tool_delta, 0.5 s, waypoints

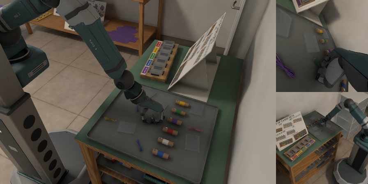R 62 692 556, -1 97 -24, 100 0 -3, 2, tips 17 34 106, 19 57 108, 7 43 74. Base. Camera 694, 0 68 73, 100 0 0

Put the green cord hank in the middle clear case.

R495500479500500500498t500501498i500499498m500500495 B500500500
